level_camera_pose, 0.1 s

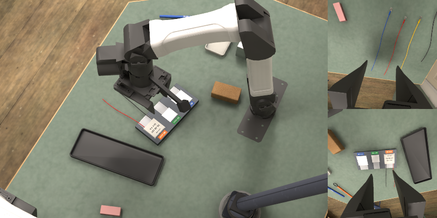R -39 1219 593, 0 100 2, -56 2 -83, 52. L -334 1218 257, 4 100 -1, -48 1 -88, 75. Camera 2137, -2 90 43, 100 2 0
R490805398500600502444502417052 L416804314504600499452501412075

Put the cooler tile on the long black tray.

R488813395500600501440501420052
